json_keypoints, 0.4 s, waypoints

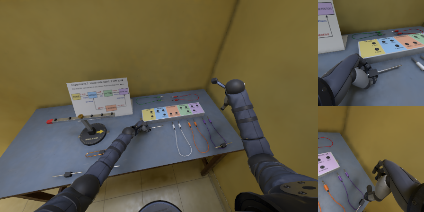R 517 -501 259, 0 0 -100, 42 -91 0, 25, tips 16 19 107, 16 74 107, 6 44 74, -10 41 66, -22 39 59. L 626 -39 16, 3 -57 -82, -100 -4 0, 7, tips 15 -30 124, 15 -61 125, 6 -44 68, -10 -40 60, -21 -40 55. Base. Head -12 45. Camera 130 -17 754, 69 -14 -71, -21 -98 0
{"right": {"points": [516.9, -501.5, 378.8, 508.0, -480.7, 258.8, 527.0, -521.3, 258.7], "thumb": [15.8, 19.2, 106.5], "index": [16.4, 74.4, 107.3], "middle": [6.5, 43.8, 74.0], "ring": [-9.9, 40.7, 65.9], "little": [-21.5, 39.3, 59.3]}, "left": {"points": [622.6, 28.9, 114.9, 612.1, -39.8, 16.2, 639.3, -38.7, 16.3], "thumb": [14.7, -30.4, 124.2], "index": [15.3, -61.5, 125.4], "middle": [6.4, -43.9, 68.3], "ring": [-9.6, -40.0, 60.3], "little": [-21.1, -39.6, 54.6]}, "base": [0.0, 0.0, 0.000], "head": [-0.208, 0.793]}

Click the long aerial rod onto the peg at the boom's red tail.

{"right": {"points": [516.7, -501.3, 378.9, 507.8, -480.4, 258.9, 527.0, -521.3, 258.8], "thumb": [15.5, 19.4, 105.8], "index": [16.9, 74.5, 107.3], "ring": [-10.0, 40.7, 66.1], "little": [-21.2, 38.9, 59.0]}, "left": {"points": [615.1, 40.4, 145.0, 612.2, -30.1, 47.4, 632.1, -28.0, 47.4], "thumb": [17.1, -52.0, 116.6], "index": [18.7, -40.8, 117.3], "middle": [6.4, -43.9, 65.7], "ring": [-9.6, -40.5, 57.7], "little": [-21.2, -40.7, 52.3]}}
